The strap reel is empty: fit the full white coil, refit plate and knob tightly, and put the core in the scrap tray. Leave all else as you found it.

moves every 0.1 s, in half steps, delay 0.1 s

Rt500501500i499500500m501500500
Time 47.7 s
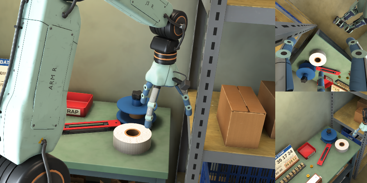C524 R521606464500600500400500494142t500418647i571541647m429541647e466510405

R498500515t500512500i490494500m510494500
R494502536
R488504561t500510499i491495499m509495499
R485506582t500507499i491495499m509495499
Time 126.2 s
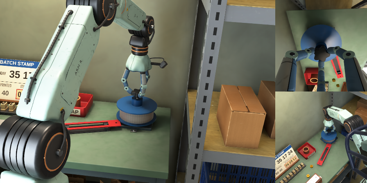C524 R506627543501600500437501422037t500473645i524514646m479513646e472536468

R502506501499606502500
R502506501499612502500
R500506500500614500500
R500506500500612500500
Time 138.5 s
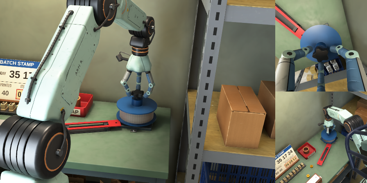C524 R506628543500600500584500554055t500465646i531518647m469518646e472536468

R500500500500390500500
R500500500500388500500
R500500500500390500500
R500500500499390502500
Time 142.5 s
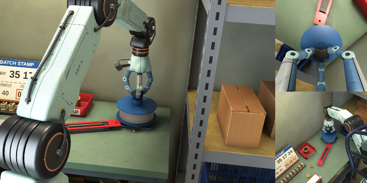C524 R506628543500600500508500600038t500474646i523513646m477514646e472536468

R499498502501608498500
R500498500501608498500
R502498501500610500500
R502498501500610500500
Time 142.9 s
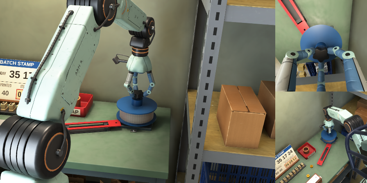C524 R506628543500600500578500562038t500474646i522513646m476514646e472536468

R500498500500610500500
R500498500500610500500
R500498500500610500500
R500498500498608499500
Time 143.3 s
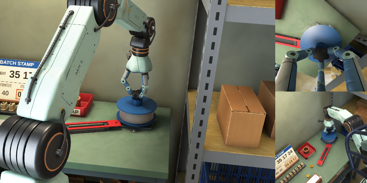C524 R506628543500600500599500483038t500474646i522513646m476514646e472536468

R500498500498608499500
R500498500500612500500
R500498500501610498500
R500498500501610498500
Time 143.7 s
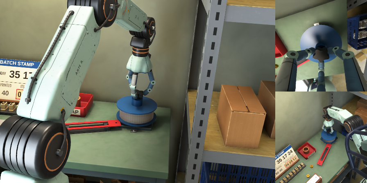C524 R506628543500600500554500416038t500474646i522514646m476514646e472536469

R500498500500608500500
R500498500500604500500
R499498502500566500500
hold
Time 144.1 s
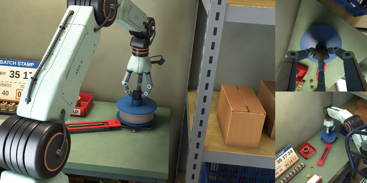C524 R507628543500600500481500402038t500474646i523514646m476514646e472536468

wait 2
Rt500516493i479488490m520486490
R500498500500496500500t500499500i499500500m501500500
R500498500500494500500t500498500i502501500m499501500
R499500502500484500500t500496500i503502500m497502500
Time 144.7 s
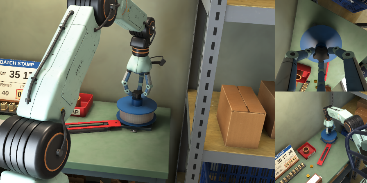C524 R507628543500600500478500403040t500473646i523514646m475515646e472536468

R499500502500448500500t500494500i506503500m495503500
R500500500500410500500t500494500i507502500m495503500
R501500498500394500500i505501500m497501500
R500500500500392500500i502501500
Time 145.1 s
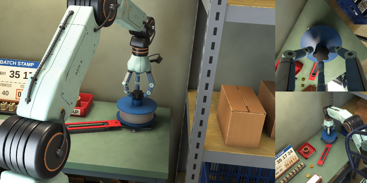C524 R506628543500600500516500401052t500466646i529517646m470518646e472536469

R500500500499390502500
R500500500499388502500t500500501
R500500500500390500500
R500500500502390501500
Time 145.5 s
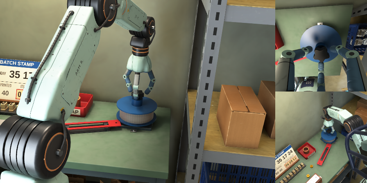C524 R506628543500600500583500445055t500465646i531518646m469518646e472536469

R498500499499388502500
R500500500500392500500
R500500500500392500500
R501500498500390500500
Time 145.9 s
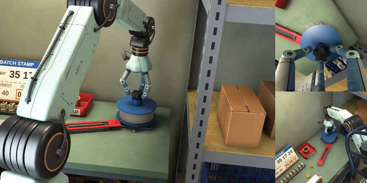C524 R506628543500600500597500525055t500465647i531518646m469518646e472536469

R500500500499388502500
R500500500499390502500
R500500500500392500500
R500500500502392501500
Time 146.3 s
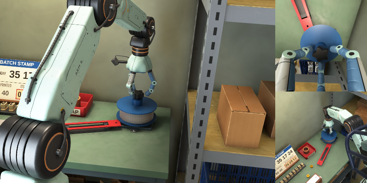C524 R506628543500600500546500589055t500465647i531518646m469518646e472536469

R500500500499390502500
R500500500500390500500
R500500500500392500500
R500500500500392500500
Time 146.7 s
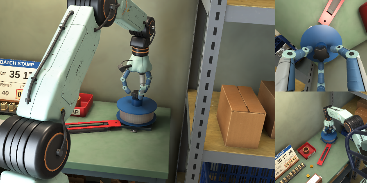C524 R506628543500600500465500594055t500465647i531518646m469518646e472536468

R500500500500388500500
R500500500500390500500
R500500500500392500500
R500500500499390502500
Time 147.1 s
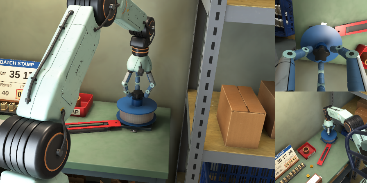C524 R506628543500600500407500537055t500465647i531518646m469518646e472536468

R500500500499390502500
R500500500500390500500
R500500500500390500500
R500500500500400500500
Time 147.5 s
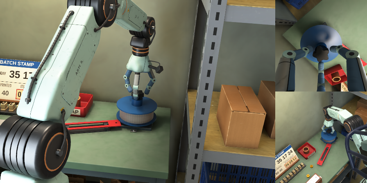C524 R506628543500600500410500456055t500465647i531518646m469518646e472536469

R500500500502438501500
R500500500502476501500
R500500500500496500500
hold
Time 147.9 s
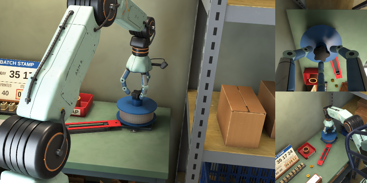C524 R506628543500600500442500419055t500465647i531518646m469518646e472536468

Rt500506500i496497500m504498500
R500500500500502500500
R500500500500504500500t500506500i496498500m504498500
Rt500506500i496498500m504498500
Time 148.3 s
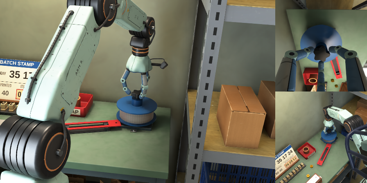C524 R506628543500600500441500419047t500470647i528516646m472516646e472536468

R500500500500504500500t500501499i496498500m504498500
R500500500500506500500t500500499i496498500m504498500
R500500500500516500500i501500500m501499500
R500500500500552500500t500515495i485491493m514492494
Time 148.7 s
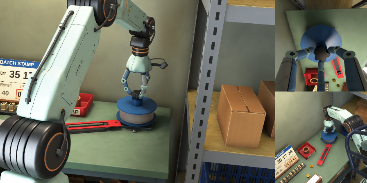C524 R506628543500600500437500422043t500471647i526515647m475515647e472536468

R500500500500590500500t500527489i470484483m528483484
R501500498500606500500t500534481i461479472m536478473
R499500497500610500500t500533482i462478473
R498500499498610499500
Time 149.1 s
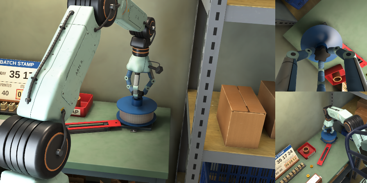C524 R507628543500600500402500478038t500474646i524515646m477513646e472536468

R498498499498608499500
R498498499500608500500
R497498501500610500500
R497498501500610500500
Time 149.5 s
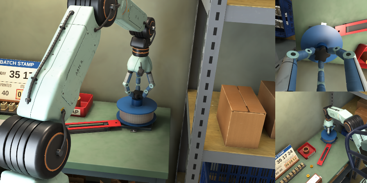C524 R507628543500600500418500557038t500474646i524515646m477513645e472536468

R497498501500610500500
R497498501500608500500
R499498502500608500500
R498498503500608500500i464476474
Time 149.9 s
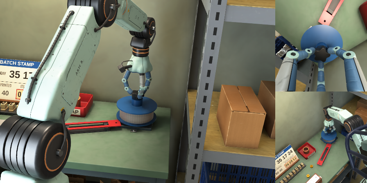C524 R507628543500600500486500599038t500474646i524515646m477513645e472536468

R498498503501610498500
R498498503501610498500
R498498503500610500500
R500498504500610500500m536480474
